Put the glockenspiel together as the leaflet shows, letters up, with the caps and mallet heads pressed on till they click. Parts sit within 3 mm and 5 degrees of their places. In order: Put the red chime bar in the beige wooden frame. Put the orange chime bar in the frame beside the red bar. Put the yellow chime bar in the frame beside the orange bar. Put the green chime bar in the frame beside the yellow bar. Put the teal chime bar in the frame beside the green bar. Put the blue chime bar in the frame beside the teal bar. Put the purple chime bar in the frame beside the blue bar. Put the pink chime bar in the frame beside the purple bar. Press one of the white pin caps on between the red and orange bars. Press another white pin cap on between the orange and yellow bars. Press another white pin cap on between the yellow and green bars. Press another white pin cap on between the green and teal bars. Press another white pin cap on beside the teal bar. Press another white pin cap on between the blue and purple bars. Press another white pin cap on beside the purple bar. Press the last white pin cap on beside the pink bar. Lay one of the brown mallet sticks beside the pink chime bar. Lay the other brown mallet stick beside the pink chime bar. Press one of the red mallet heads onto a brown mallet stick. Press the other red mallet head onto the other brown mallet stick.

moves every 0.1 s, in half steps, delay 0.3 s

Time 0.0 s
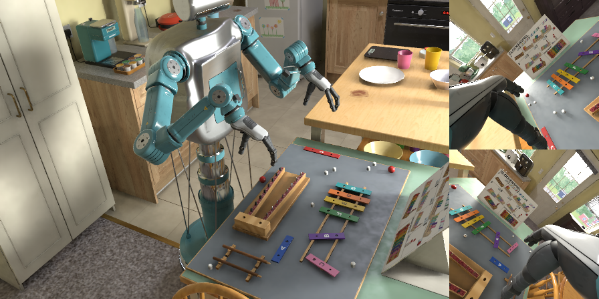C533 R510690539500600500584500445096t515488623i521606624m504606625e428681548 L575700630500600500416500555096t515512623i521394624m504394625e546705693

hold
R500506500 L500506500
R500520500e498514496 L500520500e511516507
R500536500e497530494 L502536500e528528513
R502550500e497540494 L502550500e537534519
R502554498e493540495 L502556498e535532524
R500552500e493538495 L500552500e533530520
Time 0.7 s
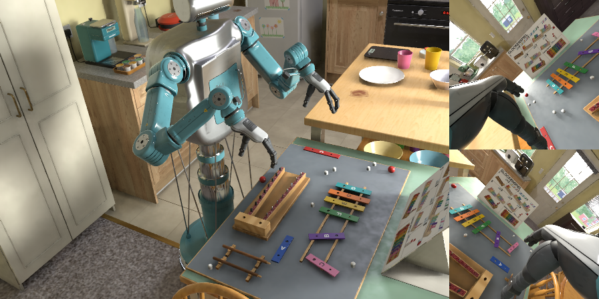C533 R510694539500600500584500445096t515488623i521606624m504606625e428682548 L575704630500600500416500555096t515512623i521394624m504394625e547706693

R500544500e497536494 L498542500e530530514
R500538500e499534492 L500536500e529526508
R498528500e501528490 L500528500e529526502
Re501514492 Le520514497
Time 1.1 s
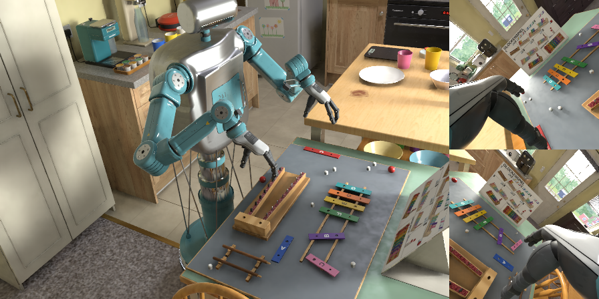C533 R510705539500600500584500445096t515488623i521606624m504606625e427691547 L575715630500600500416500555096t515512623i521394624m504394625e554714698

hold
hold
hold
hold
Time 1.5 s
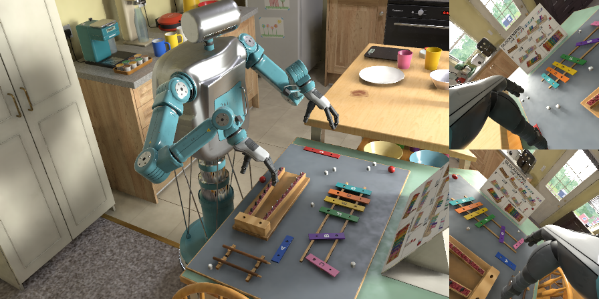C533 R510709539500600500584500445096t515488623i521606624m504606625e426697545 L575719630500600500416500555096t515512623i521394624m504394625e560719699

L500502500
Li499500500m500505500
Li497500500m500529496
Li496500500m501553477
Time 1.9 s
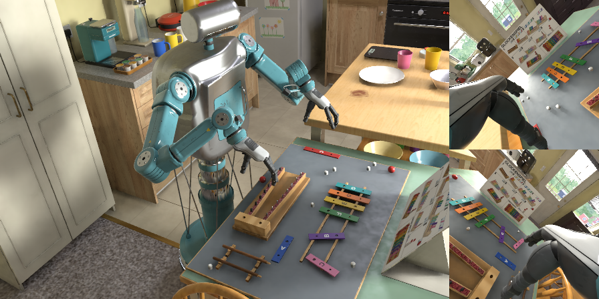C533 R510709539500600500584500445096t515488623i521606624m504606625e426696545 L575719630500600500416500555096t515512623i521394624m504394625e560718699

Li495500500m502552460
Lm501530456
Lm501510472
Lm501501489
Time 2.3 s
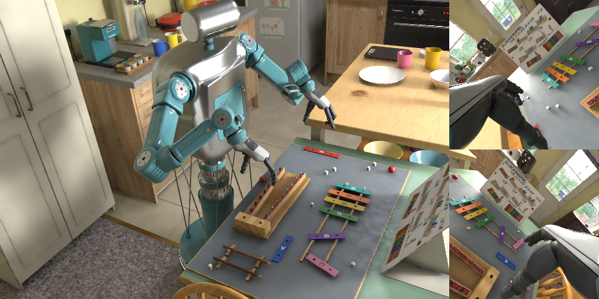C533 R510709539500600500584500445096t515488623i521606624m504606625e426696545 L575719630500600500416500555081t515512623i518395624m505438612e560718699

Lm500501497
hold
L500502502t500497501i500508502
L501506504500506500500t500492502i500514502
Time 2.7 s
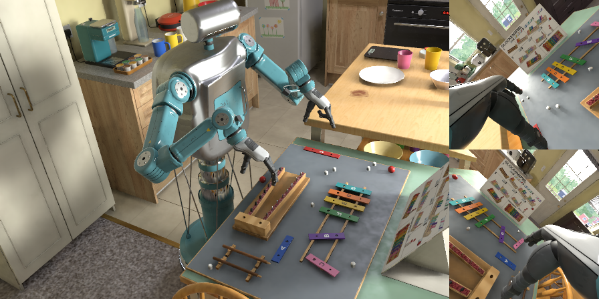C533 R510709539500600500584500445096t515488623i521606624m504606625e426697545 L575719630500600500416500555072t515512623i515395624m506456575e560718699

L503514508500516500500t500489501i500516497
L504526516500530500500t500488500i500512493
L507538525500544500500t500491498i500510486
L508552531500558500500t500491493i501511486
L511560535500568500500t500488485i501510490
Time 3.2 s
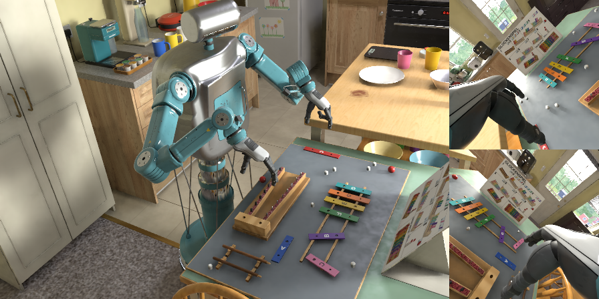C533 R510709539500600500584500445096t515488623i521606624m504606625e426697545 L575721631500600500421500562053t515503625i515412624m506457575e560719702

L511564539498572502500t500489485i501508496
L511564539498572502500t500490489i500502499
L511564539500572500500t500496498i500501500
L511564537500572500500t500497500i501505498m500500498
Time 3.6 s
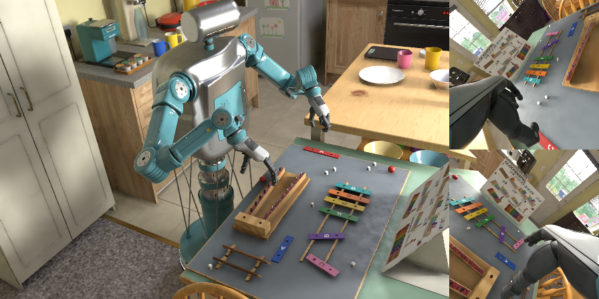C533 R510709539500600500584500445096t515488623i521606624m504606625e426697545 L577733638500600501456500590032t516488614i516425608m506457575e559721719

L511564537500572500500t500499499i500502500m501500500
L511562537500570500500
L508554533500564500500t501497498m500500501
L508544527500554500500i501503499m500500499
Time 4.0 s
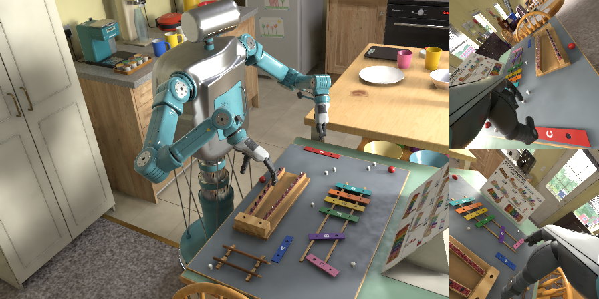C533 R510709539500600500584500445096t515488623i521606624m504606625e426697545 L579747647500600500508500600023t516481608i517430607m506457574e559718733

L504532518500538500500t501493498i501508497m500500497
L504520512500522500500t500499500i500499500m500499500
L501508506500510500500m500500501
hold
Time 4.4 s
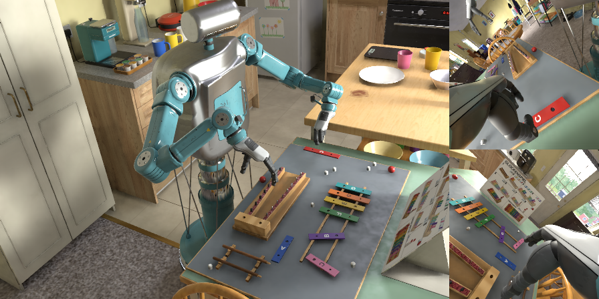C533 R510709539500600500584500445096t515488623i521606624m504606625e426697545 L581758653500600500549500587019t517478606i517431607m506457574e561716734

hold
hold
L500510498
L500524498
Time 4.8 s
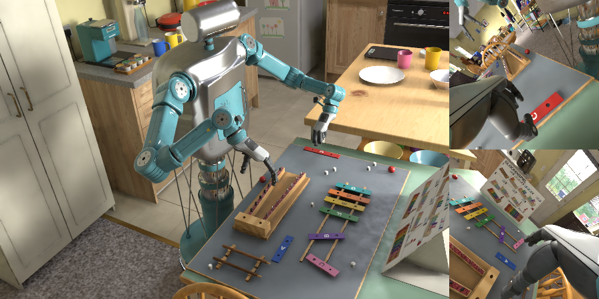C533 R510709539500600500584500445096t515488623i521606624m504606625e426697545 L581759654500600500555500583020t517477606i517429607m506457574e561716733

L500538498
L502544498
L502542500
L500534500
L500520500
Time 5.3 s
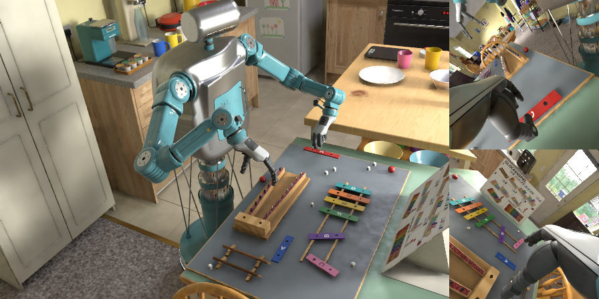C533 R510709539500600500584500445096t515488623i521606624m504606625e426697545 L581764654500600500555500583020t516477606i517429607m506457574e560717732

L500510500
L500504500
hold
hold
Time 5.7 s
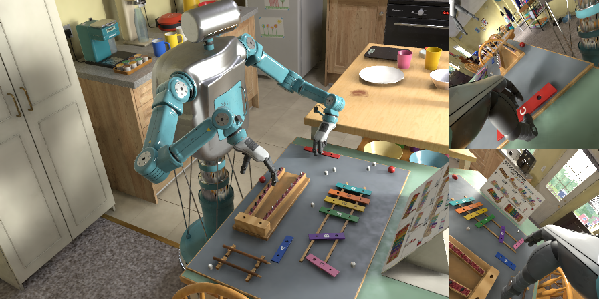C533 R510709539500600500584500445096t515488623i521606624m504606625e426697545 L581771654500600500555500583020t516477606i517429607m506457574e559719731

Lt500497500i500503500
Lt501495500i501505500
hold
Li501505500
L500500500500502500500t500498500i500505500
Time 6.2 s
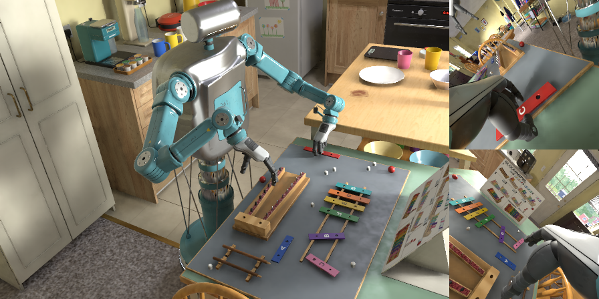C533 R510709539500600500584500445096t515488623i521606624m504606625e426697545 L581772654500600500555500583019t517477606i517430607m506457574e558719730

Lt500503500i500505500
Lt500501499i500501499
Lt500497498i501502498m500500498
Lt500494498i501504497m500500497
